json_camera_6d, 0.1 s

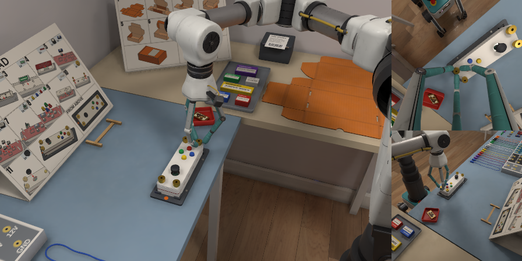R 8 25 961, -1 79 62, -100 1 -2, 17, tips 0 -16 199, 13 8 199, -13 8 199. Base. Camera 1470, 1 -78 -62
{"arm": {"position": [0.008, 0.025, 0.961], "rotation": [0.021, 0.619, -0.785, -1.000, 0.007, -0.021], "gripper": 0.017, "thumb": [0.000, -0.016, 0.199], "index": [0.013, 0.008, 0.199], "middle": [-0.013, 0.008, 0.199]}, "base": [0.000, 0.000, 0.000]}

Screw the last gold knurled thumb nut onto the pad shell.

{"arm": {"position": [0.008, 0.027, 0.963], "rotation": [0.055, 0.617, -0.785, -0.998, 0.029, -0.048], "gripper": 0.014, "thumb": [0.000, -0.015, 0.199], "index": [0.013, 0.007, 0.199], "middle": [-0.013, 0.007, 0.199]}, "base": [0.000, 0.000, 0.000]}
